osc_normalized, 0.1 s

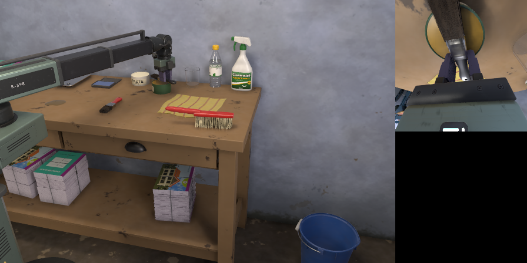R 815 -334 956, 0 0 -100, 87 -50 0, 27. Base. Camera -808 -958 1525, 86 24 -45, 27 -96 -2

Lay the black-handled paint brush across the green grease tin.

[0.004, -0.005, -0.006, 0.000, 0.000, 0.000, 1.00, 0.000, 0.000, 0.000]
